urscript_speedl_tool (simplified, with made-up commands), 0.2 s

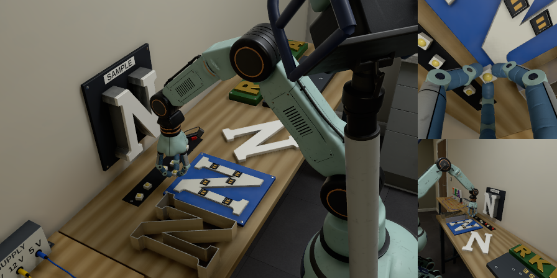R -149 875 1015, -1 100 0, -10 0 -99, 17, tips 0 -15 146, 13 7 146, -17 11 147. Base. Camera 1798, -3 60 80, 100 5 0

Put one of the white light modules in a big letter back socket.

speedl(in_tool([0.201, 0.081, 0.002, -0.02, 0.02, -0.15]), a=5)
rq_move(251)
set_thumb([0.000, 0.011, -0.008])
set_index([-0.017, -0.008, -0.009])
set_middle([0.011, -0.007, -0.013])
set_base([0.000, 0.000, 0.00])
